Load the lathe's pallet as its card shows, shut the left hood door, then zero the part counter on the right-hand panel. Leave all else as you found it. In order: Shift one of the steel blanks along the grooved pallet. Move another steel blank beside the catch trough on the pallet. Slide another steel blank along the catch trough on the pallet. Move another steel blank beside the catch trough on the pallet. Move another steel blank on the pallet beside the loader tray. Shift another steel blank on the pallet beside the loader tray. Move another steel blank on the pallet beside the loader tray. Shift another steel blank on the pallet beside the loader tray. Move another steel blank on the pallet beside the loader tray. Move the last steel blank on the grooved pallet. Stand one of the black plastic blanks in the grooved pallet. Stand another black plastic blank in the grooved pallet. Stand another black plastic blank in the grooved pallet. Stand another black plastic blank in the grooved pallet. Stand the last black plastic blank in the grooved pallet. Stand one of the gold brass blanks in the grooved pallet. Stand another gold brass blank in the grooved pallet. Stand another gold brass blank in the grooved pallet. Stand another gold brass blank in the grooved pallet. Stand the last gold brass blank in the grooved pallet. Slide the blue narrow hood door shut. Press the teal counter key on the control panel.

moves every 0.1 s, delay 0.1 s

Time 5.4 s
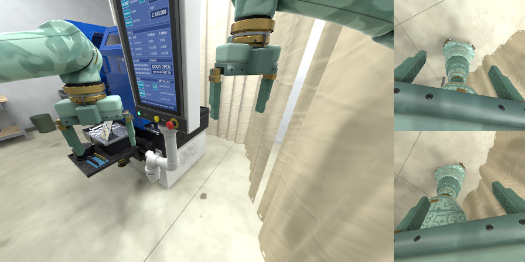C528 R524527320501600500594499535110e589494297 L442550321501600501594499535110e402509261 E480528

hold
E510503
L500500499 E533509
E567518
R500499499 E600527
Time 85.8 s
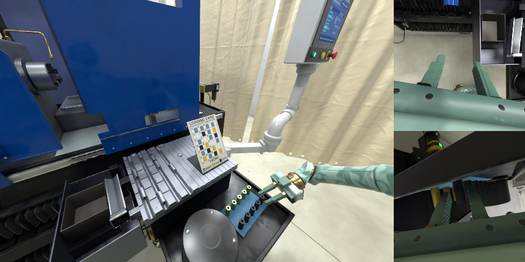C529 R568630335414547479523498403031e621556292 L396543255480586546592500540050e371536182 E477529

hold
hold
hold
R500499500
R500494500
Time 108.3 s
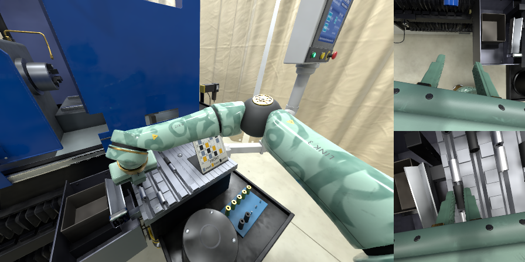C529 R449592328473588538581499558017e535529318 L396543255480586546592500540050e371536182 E477529

R501505499
R500502499500500499511
hold
hold
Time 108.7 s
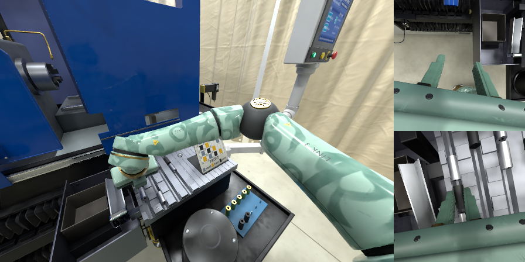C529 R449594327474589538581499558028e534530318 L396543255480586546592500540050e371536182 E477529

hold
R501499500
R501496500
R502491499
R508484495498503502500
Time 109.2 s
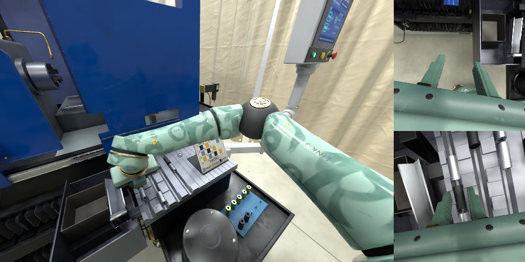C529 R450593327474589538581499558028e535529318 L396543255480587546592500540050e371536182 E477529

R518479490494506503503
R533477482488510504500
R546478477484514506500
R553484477481517507500
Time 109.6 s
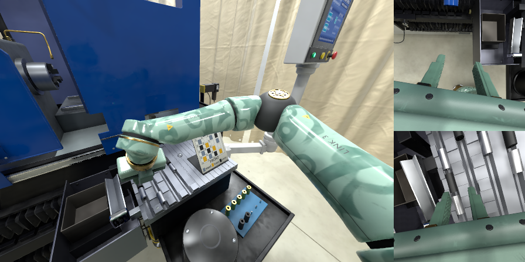C529 R462584321473592529588512545031e549525320 L396543255480586546592500540050e371536182 E477529

R556490481479519507500
R556498487477520508500
R555504492477519508500
R555506495477519508500
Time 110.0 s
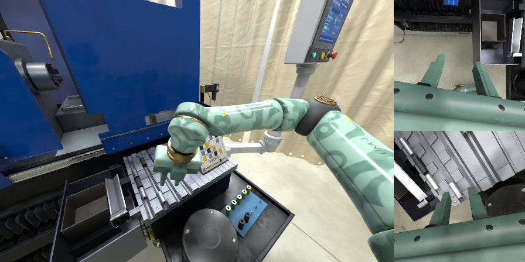C529 R485582316466594508594532513031e576533320 L396543255480586546592500539050e371536182 E477529

R555505496477520508500
R555505495477520508500
R554505495477520508500
R553505496477520508500
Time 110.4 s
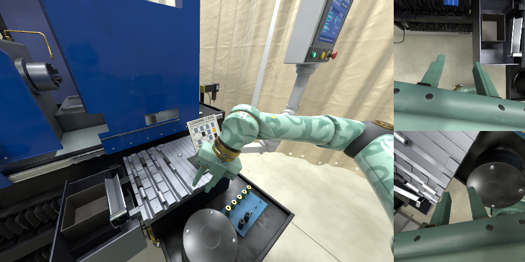C529 R508584314455588489587541473031e605543308 L396543255480586546592500539050e371536182 E477529

R553506498478520508500
R550512500478519508500
R546518502477520508500
R540528506477520508500
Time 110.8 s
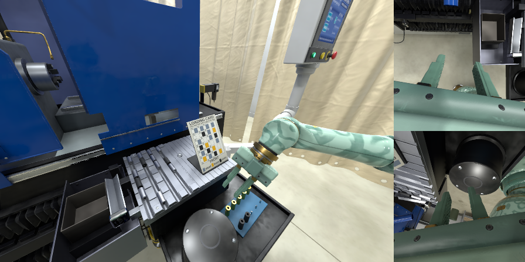C529 R529589314440577478569536437031e624546288 L396543255480586546592500540050e371536182 E477529

R537536509477520508500
R532541509478520508500
R529543508478520508500
R522543505480519508500
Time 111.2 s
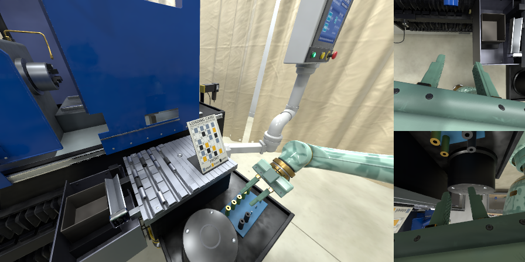C529 R543606317424560475543517411031e629547279 L396543255480586546592500540050e371536182 E477529

R515542501481518507500
R508533498486513505500
R504521498491508503500
R501510498496504502500
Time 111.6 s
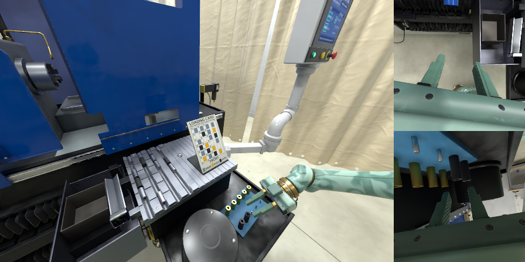C529 R547620317415549479524500403031e628549281 L396543255480586546592500540050e371536182 E477529

R500503499
hold
hold
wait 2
R499498500
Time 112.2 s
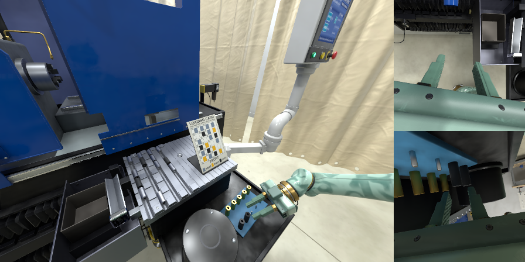C529 R547621317415548479523499403031e628550281 L396543255480586546592500540050e371536182 E477529

hold
hold
hold
R501512499
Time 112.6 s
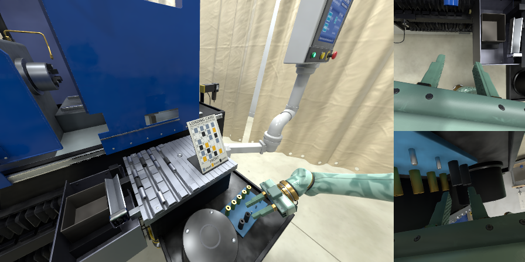C529 R547620317415548479523499403031e628550281 L396543255480586546592500540050e371536182 E477529

R501524499499501500500
R500525500
R500518500
R500510500
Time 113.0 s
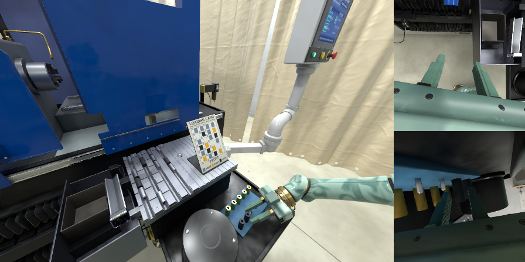C529 R547629317414547479522498403031e625553285 L396543255480587546592500540050e371536182 E477529

R500504499500500499469
hold
hold
hold
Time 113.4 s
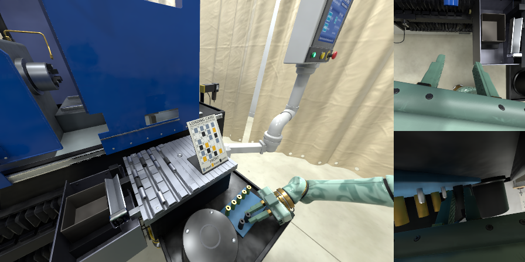C529 R547631317415548479522498403017e625554285 L396543255480586546592500540050e371536182 E477529

hold
R500495500
R500488500501500500500
R500475500503498499500
R498463500505495499500
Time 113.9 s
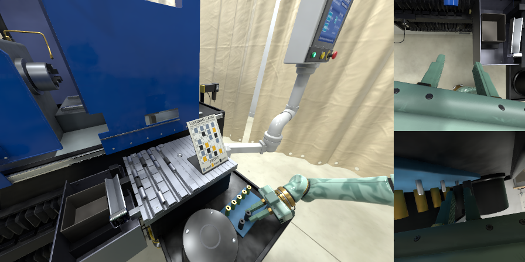C529 R547623317416550479524501403017e627551283 L396543255480586546592500540050e371536182 E477529

R496452501510490497500
R492447501514486494500
R485449498518483493500
R478454494520481492500
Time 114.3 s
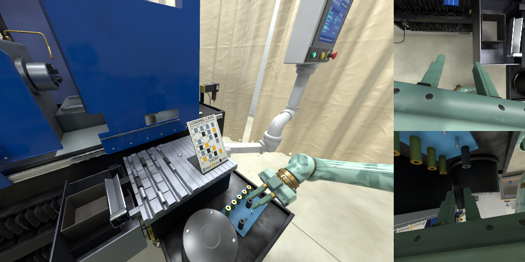C529 R544605318423559476541516410016e629546279 L396543255480586546592500540050e371536182 E477529

R472460491521480492500
R468465490522480492500
R463471492522480492500e483500532
R461478495522480492500
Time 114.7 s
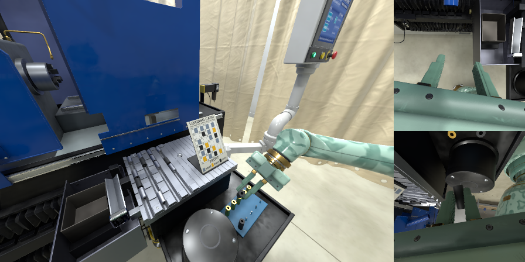C529 R530590314439576477567534434016e625546287 L396543255480586546592500540050e371536182 E477529

R457485499522480492500
R454492501522480492500
R452495504523480492500e449489547
R452496504523480492500
